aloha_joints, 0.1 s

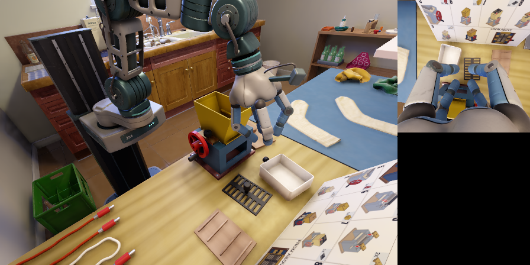R joints -10 -3 12 96 0 54 152, 667 127 235, 30 7 -95, -72 -64 -27, 34, tips 0 -27 157, 27 0 158, 0 26 157, -27 0 157. Torso joints 578. Base. Camera 816 -230 524, -59 55 -60, 73 68 -10
[-0.170, -0.052, 0.211, 1.674, 0.005, 0.941, 2.650, 0.21, 0.000, -0.027, 0.157, 0.027, 0.000, 0.158, 0.000, 0.026, 0.157, -0.027, 0.000, 0.157, 0.578, 0.000, 0.000, 0.000]

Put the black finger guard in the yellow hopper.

[-0.156, -0.041, 0.326, 1.687, -0.013, 0.920, 2.631, 0.21, 0.000, -0.027, 0.157, 0.027, 0.000, 0.158, 0.000, 0.026, 0.157, -0.026, 0.000, 0.157, 0.578, 0.000, 0.000, 0.000]
